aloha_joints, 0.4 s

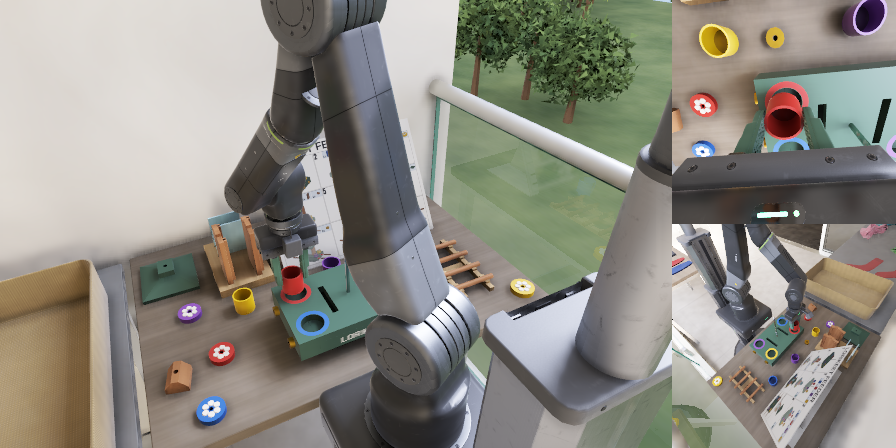R joints -24 26 113 1 41 24, 397 83 131, 0 1 -100, -1 -100 -1, 43. Torso joints 470. Base. Camera -294 258 738, 76 -31 -57, -41 -91 -6
[-0.423, 0.452, 1.974, 0.017, 0.714, 0.419, 0.39, 0.470, 0.000, 0.000, 0.000]

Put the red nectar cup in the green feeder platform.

[-0.408, 0.456, 1.982, 0.009, 0.703, 0.409, 0.30, 0.470, 0.000, 0.000, 0.000]
